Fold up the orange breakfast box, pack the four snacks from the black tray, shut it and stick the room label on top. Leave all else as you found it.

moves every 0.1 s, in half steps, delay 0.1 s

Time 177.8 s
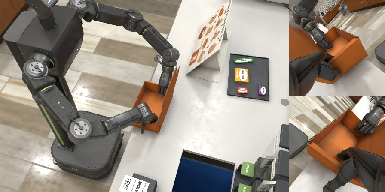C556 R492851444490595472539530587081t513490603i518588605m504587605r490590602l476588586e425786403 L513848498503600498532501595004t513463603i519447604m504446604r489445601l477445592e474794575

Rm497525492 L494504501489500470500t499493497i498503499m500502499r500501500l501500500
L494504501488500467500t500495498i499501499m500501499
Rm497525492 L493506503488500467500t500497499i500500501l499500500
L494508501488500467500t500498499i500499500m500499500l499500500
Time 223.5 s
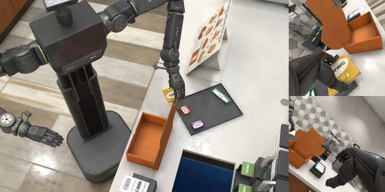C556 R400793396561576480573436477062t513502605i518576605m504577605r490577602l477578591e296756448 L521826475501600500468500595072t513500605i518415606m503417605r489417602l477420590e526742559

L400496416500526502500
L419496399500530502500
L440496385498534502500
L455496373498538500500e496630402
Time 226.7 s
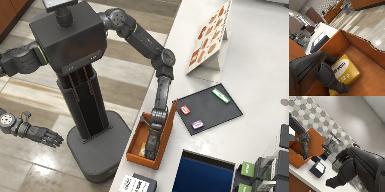C556 R400793396561576480573436477062t513502605i518576605m504577605r490577602l477578591e296756448 L496853411500600499531501595076t512504604i517415606m503416605r489416602l477419589e513796505

Lt500507499i500498499m500494500r500494500l500493496
Li500497499
Li500496499m500497500
hold
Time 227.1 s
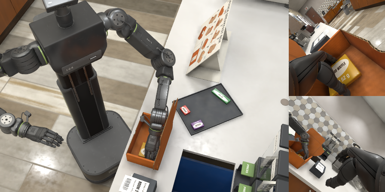C556 R400793396561576480573436477062t513502605i518576605m504577605r490577602l477578591e296756448 L496853411500600499531501595081t512511603i517414605m503410605r489410602l477414587e513796505

hold
Ll499498499
hold
Ll499498499
hold
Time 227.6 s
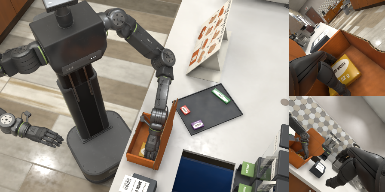C556 R400793396561576480573436477062t513502605i518576605m504577605r490577602l477578591e296756448 L496853411500600499531501595081t512511603i517411604m503410605r489410602l477412586e513796505

hold
L500466502t500495501i500504501m500505500r501505500l500503502
L500432502m500502500
L501398504t500499501m500502500r500501500l500501501
L502384511t500499500m500502500r500501500l500501501
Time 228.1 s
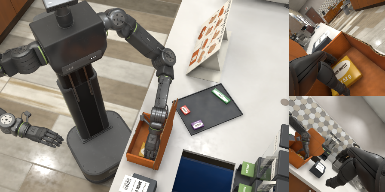C556 R400793396561576480573436477062t513502605i518576605m504577605r490577602l477578591e296756448 L496849411500600499531501595081t512507604i517415605m503413605r490414602l476414587e514794506

L507390540500502500500
L515408572500506500500
L522440608500510500500e547450596
L527468629498512498500
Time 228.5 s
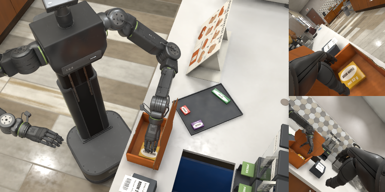C556 R400793395561576480573435477062t513502605i518576605m504577605r490577602l477578591e296756448 L497830418501600499533501594078t512506604i517415605m503415605r490415602l477416588e522787515

L528486642498512498500
L527494646498512498500
L527496646500512500500
L528496644500512500500
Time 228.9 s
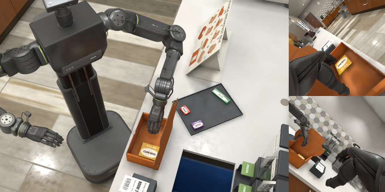C556 R400793396561576480573436477062t513502605i518576605m504577605r490577602l477578591e296756448 L502827440503600497539502592078t512506604i517415605m503415605r490415602l477416588e527775537

L532498642500514498500
L541498638498516498500
L564498626496520497500
L587498610497522495500
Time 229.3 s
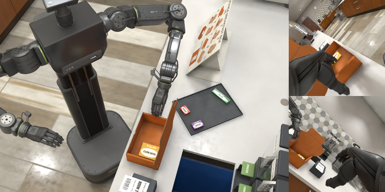C556 R400793396561576480573436477062t513502605i518576605m504577605r490577602l477578591e296756448 L508826463503600495547503588078t512506604i517415605m503415605r490415602l477416588e527755555

L609500592495524493500
L622502574495528493500
L628508545493534493500
L624514511490538490500
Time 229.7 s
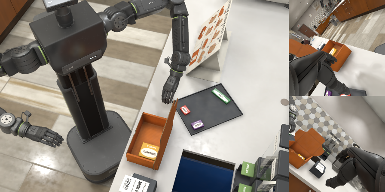C556 R400793396561576480573435477062t513502605i518576605m504577605r490577602l477578591e296756448 L523827476506600493557503582078t512506604i517415605m503415605r490415602l477416588e526745559

L608526465490542490500
L593536428490544488500
L580542399490544488500e517628387
L574544388490544486500
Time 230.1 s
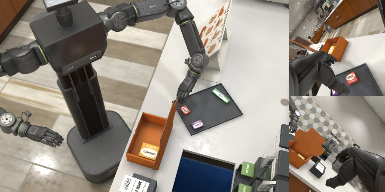C556 R400793396561576480573436477062t513502605i518576605m504577605r490577602l477578591e296756448 L543831471508598484577504564078t512506604i517415605m503415605r490415602l477416588e529763548

L569546383492544486500
L562544388492542486500
L542540418496530489500e496536361
L519532455e496512416
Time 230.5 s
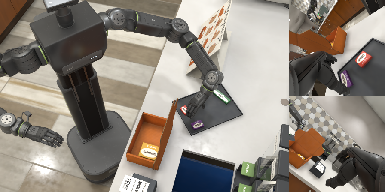C556 R400793396561577480573436477062t513502605i518576605m504577605r490577602l477578591e296756448 L555839453508597476590503543078t512506604i517415605m503415605r490415602l477416588e529776522

L505520485e499500463
hold
hold
L500500502
